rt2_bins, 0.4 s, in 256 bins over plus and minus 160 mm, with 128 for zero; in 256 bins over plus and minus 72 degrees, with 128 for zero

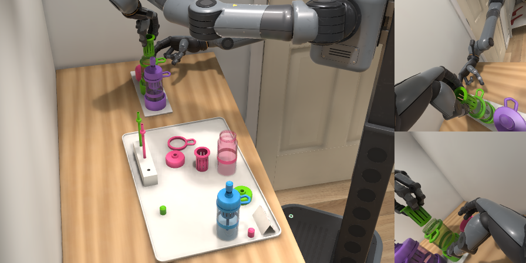R 650 -39 99, 26 93 -26, 96 -27 0, 76, tips 17 0 124, 28 92 125, 6 93 125, -13 40 67. L 668 39 212, 0 0 -100, 7 100 0, 32, tips 17 -21 124, 25 -69 125, 6 -69 124, -13 -41 61. Camera -84 1511 1183, 28 -72 -64, -93 -37 0

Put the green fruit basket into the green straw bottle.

0 128 128 128 128 128 128 53 128 128 128 128 128 128 128 128 128 128 128 128 129 129 122 128 128 128 210 128 128 128 128 128 128 128 128 128 128 128 128
